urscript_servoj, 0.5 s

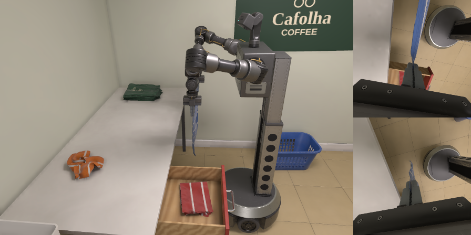R joints 111 32 -124 129 -61 0 93, 413 -233 1012, 0 0 -100, -100 2 0, 2. L joints 113 30 -124 128 -61 3 -89, 423 223 1027, 0 0 -100, -100 2 0, 2. Torso joints 822. Base. Camera 331 1598 1723, 12 -88 -46, -99 -12 -4
servoj([1.9314, 0.5518, -2.1715, 2.2546, -1.0712, -0.0055, 1.6302]) # right
rq_move(250) # right
servoj([1.9692, 0.5265, -2.1603, 2.2277, -1.0653, 0.0510, -1.5521]) # left
rq_move(251) # left
set_torso([0.822])
set_base([0.000, 0.000, 0.0000])

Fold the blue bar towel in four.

servoj([1.8423, 0.5380, -2.1868, 2.0751, -1.0426, -0.0423, 1.4841]) # right
rq_move(255) # right
servoj([1.8748, 0.5013, -2.1822, 2.0397, -1.0381, 0.0150, -1.6968]) # left
rq_move(252) # left
set_base([0.000, 0.000, 0.0003])
